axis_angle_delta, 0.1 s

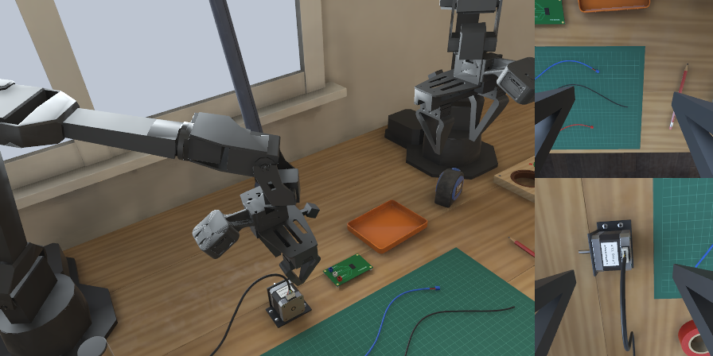R 263 -107 121, -6 6 -100, 100 -1 -6, 66. L 303 183 247, 0 1 -100, 6 100 1, 66. Camera 682 -299 579, -77 34 -54, 47 88 -12

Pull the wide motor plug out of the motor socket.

right position: 0.0 0.0 -1.4; rotation: -0.21 0.05 -0.98 0.7
left position: 0.0 0.0 0.0; rotation: 0.79 -0.61 -0.02 0.1
